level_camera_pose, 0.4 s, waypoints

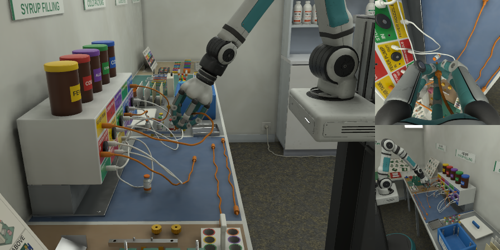R -30 374 1100, -50 86 -4, 53 27 -80, 8, tips 0 -11 145, 12 -4 146, 8 10 146, -8 10 145, -11 -4 146. Base. Camera 1375, -1 33 94, 100 2 0
R492593525450586496553527420008t500500500i500500500m500500500r500500500l500500500 B500500500

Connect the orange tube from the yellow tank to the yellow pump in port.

R478593515421557476555546430019t500522484i470510475m478473472r520473474l531511473
